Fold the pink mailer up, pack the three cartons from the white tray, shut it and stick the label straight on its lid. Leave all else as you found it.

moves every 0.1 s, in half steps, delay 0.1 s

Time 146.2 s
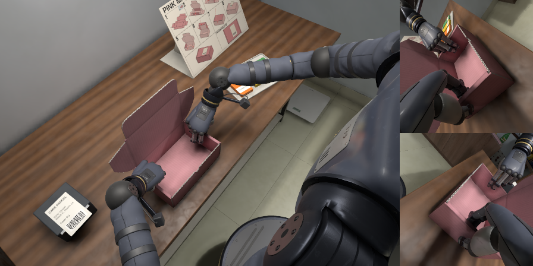C555 R499708389491599507447501415004t516539624i524559625m506558623r490544555l478542551e591647413 L461704344476595521439502421004t515462624i523443625m506443625r490457556l478458551e487655245

L495452502495502496500t499502500i499498500m499498500
L492436498496498494500t500503500i499497500m500497500
L495432491497492492500t500504500i500497500m500497499
L500440482501480489500t500510500i500492499m500493498r500501502l500501501
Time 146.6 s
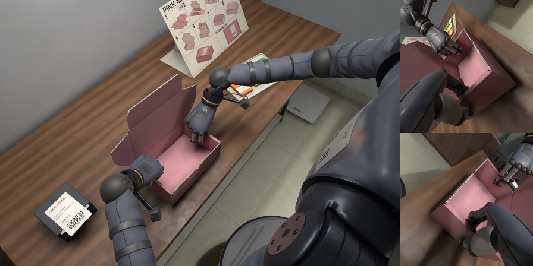C555 R499708389491599507446501416004t516539624i524559624m506557623r490543556l478542551e591648413 L461696344478596519439502421011t514464624i523439626m506438626r490457556l478458551e484653245

L504450478503470484500t500513500i500488499m500489498r500502506l501502505
L510458476506466483500i500491500m500491500r500501504l500501504
L509460478506466483500r501503504l501501506
L509462478506466483500r500502504
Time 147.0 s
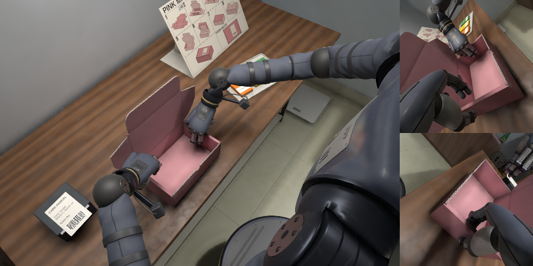C555 R499708388491599507447501415004t516539624i524559624m506558623r490544556l478542551e591648413 L462685339484597517456509411034t514477624i523428625m506428625r490458560l478460554e485651239

L509460478506466483500l501501504
L510458478506466483500r500500502l500500502
L510458480508466484500r500500502e524500469
L508454484507466486500e524504478
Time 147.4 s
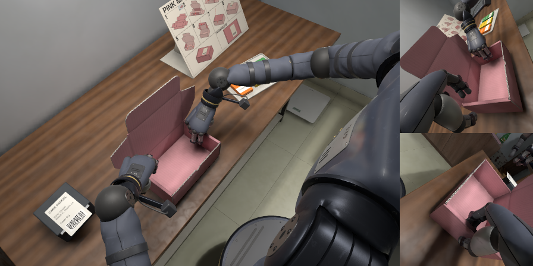C555 R499708388491599507447501415004t516539624i524559624m506558623r490544556l478542551e591648413 L464676334492598519481517403036t514479624i523427625m506427625r490461564l479461559e488649231

L507450490506466487500i501500500r500499502
L504442502505464489500
L501434512503462493500
L497422525502462496500
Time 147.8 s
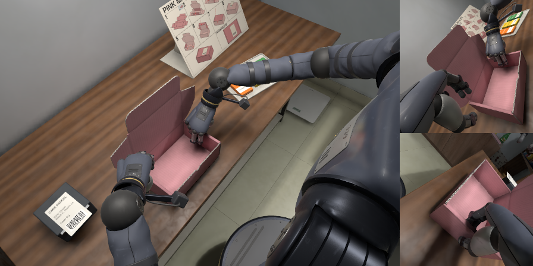C555 R499708388491599507447501415004t516539624i524559624m506558623r490544556l478542551e591648413 L466665332496597523508523403036t514479624i524427625m506427625r490460566l478461559e492650228

L496416536503462499500
L494412539502462501500
L495414542502462501500e457506603
L492426549504462502500e459502616
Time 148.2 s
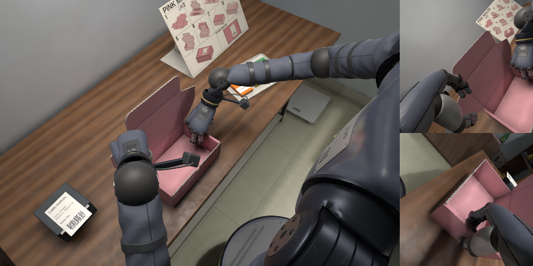C555 R499708388491599507447501415004t516539624i524559624m506558623r490544556l478542551e591648413 L465647338491597523535525410036t514479624i524427625m506427625r490460566l478461559e486653241

L488442561504462502500e465496619
L480466577505462503500
L475488592506462505500
L471502601506462505500
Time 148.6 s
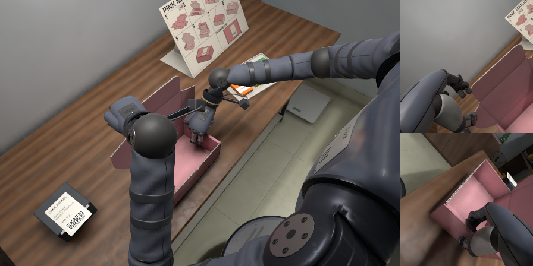C555 R499708388491599507447501415004t516539624i524559624m506558623r490544556l478542551e591648413 L462635351483596522559528424036t514479624i524427625m506427625r490460566l478461559e479652265

L473506598505464507500
L483506563502478505500
Rt502520492i498489496m499495498
hold
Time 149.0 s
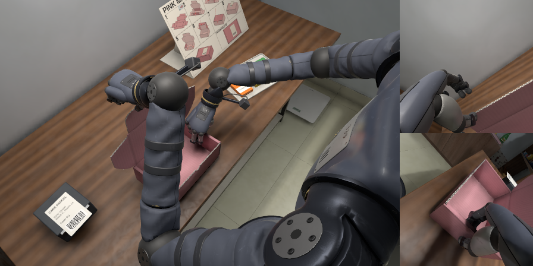C555 R499708388491599507447501415004t516539624i524559624m506558623r490544556l478542551e591648413 L456635369475595520574532441036t514479624i524427625m506427625r490460566l478461559e480651285

hold
L499502502
hold
R502510501504500497500t502522491m500494498 L504510497501500498500t501496500i500504500m500505500
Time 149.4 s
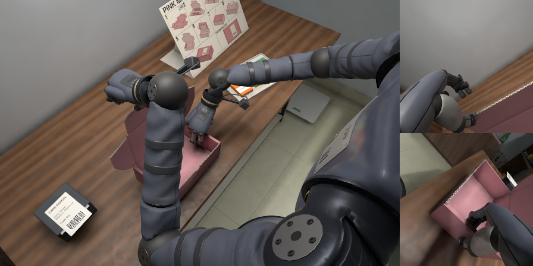C555 R499708388491599507447501415004t516539624i524559624m506558623r490544556l478542551e591648413 L456635369474594520574533441036t514479624i524427625m506427625r490460566l478461559e480651285

R500512500507500495500t502522490i498488496 L507522486499498497500
R499516497509500491500 L507532481497498496500i500504500m500505500
R499518497511500492500 L505534489497498496500t500497500i500504500m500505500
R500518500508500493500 L502536496i500504500m500505500
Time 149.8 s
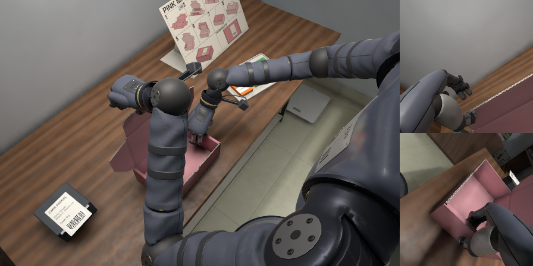C555 R499708388493599511447506416004t516539624i524559624m506557623r490544555l478542551e589647413 L457639367475595519575531441029t515475624i524431625m506432625r490460566l478461559e482653282

R502518501 L499534502496500498500t500497500i500504500m500505500
L496532503497500496500t500497500i500504500m500505500
L497532501497500496500t500497500i500504500m500505500
L497526501t500497500i500505500m500505500
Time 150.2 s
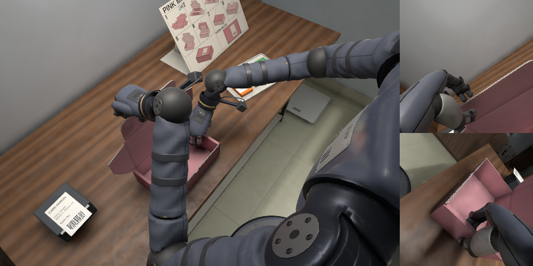C555 R498708388496599514447510416004t516539624i524558624m506557622r490544555l478542551e588647413 L458646366477596518576529441020t515472624i524436625m506438625r490460566l478461559e484656279

Lt500497500i500505500m500505500
L498504504t500497500i500505500m500505500
Lt500496500i500505500m500505500
Lt500496500i500505500m500505500
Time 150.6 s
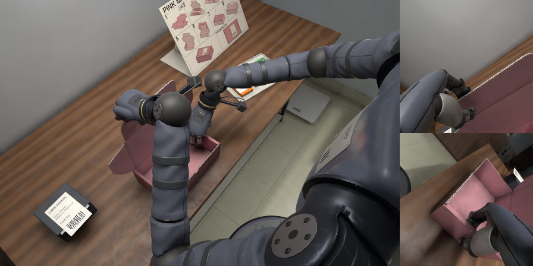C555 R498708388496599514447510416004t516538624i523558624m506557622r490544555l478542551e588647413 L458649366478596517576528441011t515469624i524442625m506444626r490460566l478461559e485657278

L497502501t500496500i499505500
L500502500505500504500t500496501i499505500
L504504495514500518500t500496501
L508506493521500526500t500496499i500502499m500503498e518518444
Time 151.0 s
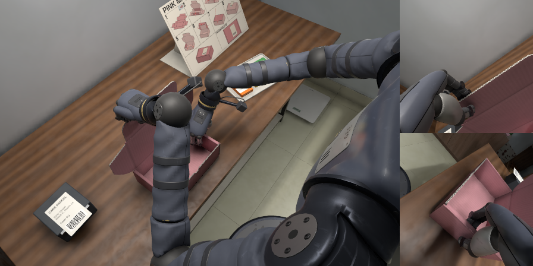C555 R498708388496599514447510416004t516538624i523558624m506557622r490544555l478542551e588647413 L458649366477596518575530441002t515465624i524448626m506448626r490460566l478461559e486657277

L508508493524500529500t501487495i498506497m500508496r500500497l501500498
L508510493524500529500t502478490i497511494m499512493
L508510493524500529500t502476489i497512494m499512493r500500497l501500497
L508512493524500529500t503476490i497513495m499513493r500500497
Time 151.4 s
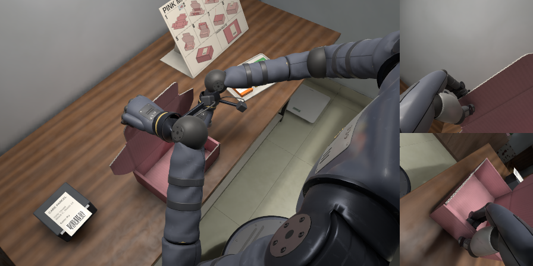C555 R498708388496599514447510416004t516538624i523558624m506557622r490544555l478542551e588647413 L460649365458585533567553448000t515463624i523449625m506449625r490460564l479461558e491661265

L508516493523500531500r500500497l501500498
L509520491523500531500r500500497l500500498
L509524491523500531500r500500497l500500498e541512451
L507528490523500531500e542510458
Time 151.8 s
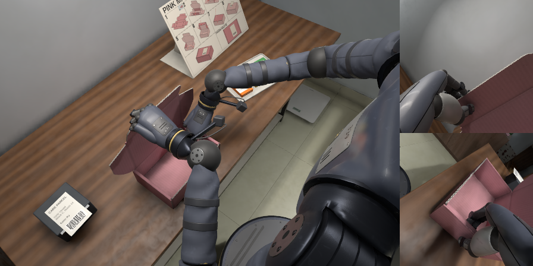C555 R498708388496599514447510416004t516538624i523558624m506557622r490544555l478542551e587647413 L462650363444570544555572457000t515463624i523449625m503450625r490460561l479461555e499665255

L507534490523498531500m503513493r500499497l500499498e543510465
L507540490524498529500
L506546492524500529500
L504550495522500528500t502479491i497514494m500515492r499499499l500499498
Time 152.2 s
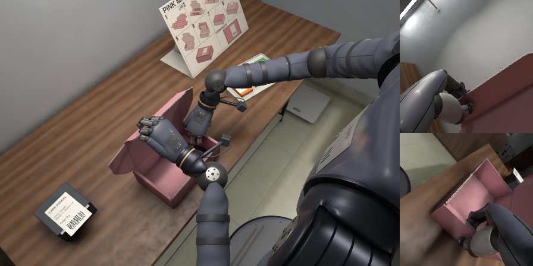C555 R499708388496599514447510416004t516539624i524558624m506557622r490544555l478542551e587647413 L465654361429544555535590473000t516461623i523448626m504448626r490459558l479460553e508667248

L501550498522500528500
L499546502522500528500
L497544505522502528500t500479490m496514492r500499499
L495544506522502528500
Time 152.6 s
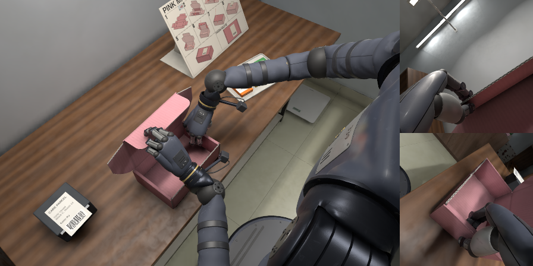C555 R498708388496599514447510416004t516538624i523558624m506557622r490544555l478542551e587647413 L466660359422518560514598489000t517462624i526449625m509449626r490458557l478459551e508667248

L491546509522500528500
L493538510516500521500t500476490i494511495m496513493r500499499
L494526508
hold
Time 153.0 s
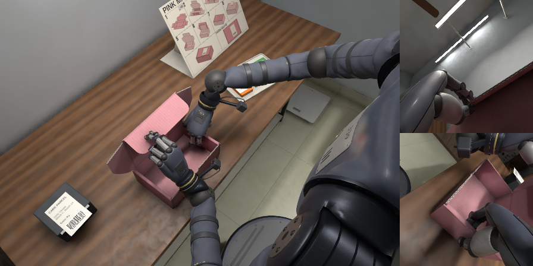C555 R498708388496599514447510416004t516538624i523558624m506557622r490544555l478542551e587647413 L465666360421490561493600507000t517463624i525449625m509449626r490458556l478459551e505667258

hold
L496514503495500497500t503477490i498513494m496516491
hold
hold
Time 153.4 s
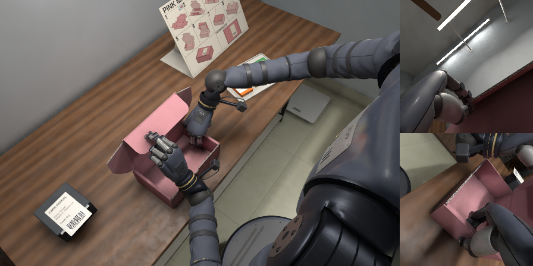C555 R499708388496599514447510416004t516538624i523558624m506557622r490544555l478542551e587647413 L465666361422489561492599507000t515462624i523448626m507448626r490457556l478459551e504667259

R496502503500500500500
hold
hold
hold
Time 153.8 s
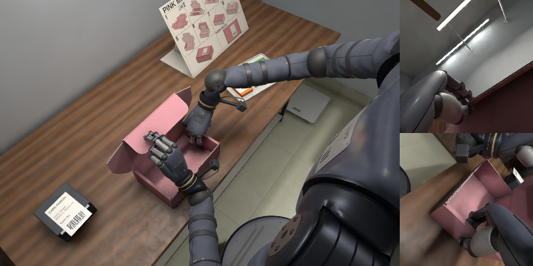C555 R498708388495599514447510416004t516539624i524558625m506557623r490543556l478542551e588647413 L465666361422489561492599507000t515462624i524448626m505448626r490457556l478459551e504667258

R497500501
hold
R497502501
hold
hold
R497500501
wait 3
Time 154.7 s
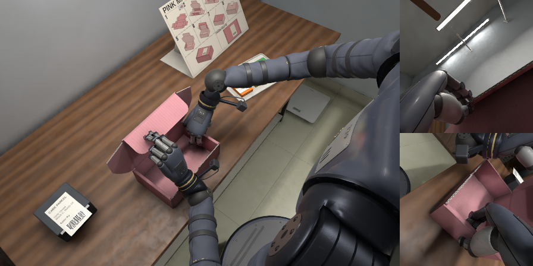C555 R498708388495599514447510416004t516539624i524558625m506557623r490543556l478542551e588647413 L465666361422489561492599507000t515462624i524448626m505448626r490457556l478459551e504667258

Rt501514495i499493498m500497499 L501502498487500485500t502486495i498508497m500510495
Rt500502500i500499500m500499500 L504492495478500472500t500498499i500501499m500502499
Rt500499500i500501500m500501500 L507488495474500467500t500501500i500499500m500499500
Rt500498500i500503500m500503500 L506484496474500467500t500502500i500498500m500498500
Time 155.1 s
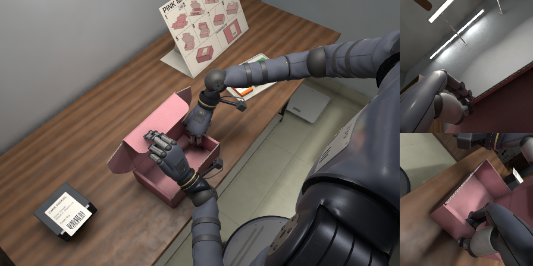C555 R498708388496599514447510416006t516537624i524559625m506557623r490543556l478542551e588647413 L466665360421504562503600498001t515463624i524447626m505447627r490457556l478459551e505667254

R499502502t500497499i500504500m500504500 L503478499474500467500t500503500i500497500m499497500
Rt499492499i500507500m500507500r500499501l500499501 L500476500475500468500t500506500i500492500m499492499r500501501l500501501
R503496499499500497500t499483500i500514500m500516501r500499502 L498474499477500469500t500514500i500483499m500483498r500501502l501502503
R505488498t499477501i500521501m500523502r500498506l501498505 L497472501476500471500t500513500i500480498m501481497r500502506l500502505
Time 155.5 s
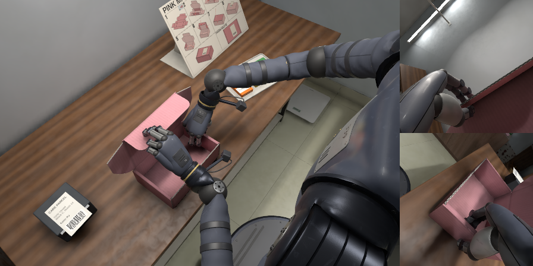C555 R498708388496599514447510416018t516531624i524565625m506563623r490543556l478541551e588647413 L466661360426533558527594480013t515467624i524440626m504440626r490458556l478459551e510667246

R503464499t499478501i500520501m500522502r500499504l501499504 L496470503476500471500t500508500i499486498m502488499r500501504
R503438504499500502500i500512500m500512501r500498506 L493470501476500471500i499497500m501498500l500500502e489500514
R513418515497504501500m500505500r500499505l501499503 L481476480480500477500i500503501m501503501r500502503l500499503e467488495
R529418527494506499500 L467484457485500481500i500504501r500502503e455476469
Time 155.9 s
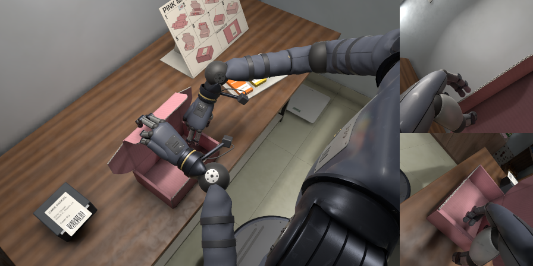C555 R499700388496599514447510416062t515509625i524586626m506586625r490541561l478540555e588644415 L466657360434555552544583467038t515478624i524424624m506425625r490459561l478461555e513668247

R550436544490510497500i500501500l501499502 L456490439489500486500r500501503
R567458559488514497500r500500501l500500502 L451490432492500489500r500500502l501500502
R578472569488516497500 L451494436493500481500
R579476571488516497500 L454496444495500473500r500499501e447446443
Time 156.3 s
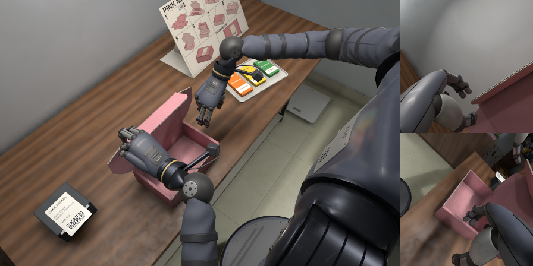C555 R509687397498600508441505420066t515506625i524587626m506587625r490540565l479538558e600638422 L457654348441566546552575459035t515478624i524428625m506428625r490461564l478460558e503661237

R573484578488516497500 L460500458496500467500r500499501l500501501
R565492582490514497500 L466502468498502463500
R549506591494514499500 L469504472499502462500
R538518596498514499500 L469506472497500461500
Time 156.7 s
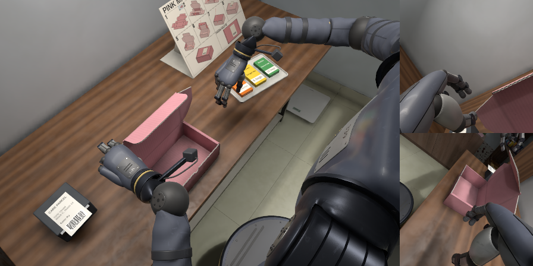C555 R526683415500600499431500428066t515506625i524587626m506587625r490540566l478539559e616632425 L449654338461580545569558457035t515478624i524428625m506428625r490460566l478461560e493650227

R530526599499514497500 L468506474497500461500
R525528599501512498500 L470506474499500462500
R521528599500512500500 L469508476499502462500
R521528599500512500500 L470510479500502462500
